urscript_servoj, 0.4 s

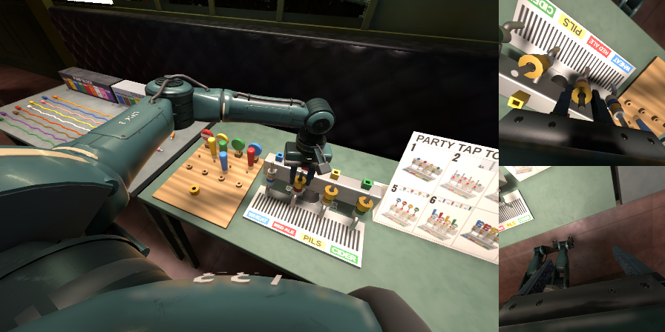R joints 9 111 12 121 -61 97 -146, 309 -368 384, 0 0 -100, 0 -100 0, 110. L joints 83 29 -93 87 84 -83 -96, 499 117 149, 0 0 -100, -43 90 0, 34. Torso joints 437. Base. Head 32 45. Camera 99 43 587, 60 37 -71, 52 -85 0
servoj([0.1524, 1.9333, 0.2159, 2.1147, -1.0681, 1.6854, -2.5568]) # right
rq_move(0) # right
servoj([1.4431, 0.5052, -1.6241, 1.5233, 1.4664, -1.4514, -1.6680]) # left
rq_move(176) # left
set_torso([0.437])
set_base([0.000, 0.000, 0.0000])
set_head([0.5512, 0.7859])

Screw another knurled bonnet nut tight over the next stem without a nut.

servoj([0.1537, 1.9354, 0.2180, 2.1125, -1.0647, 1.6881, -2.5579]) # right
servoj([1.4552, 0.5048, -1.6348, 1.5251, 1.4757, -1.4490, -2.5639]) # left
rq_move(202) # left
set_torso([0.436])
set_head([0.5499, 0.7860])
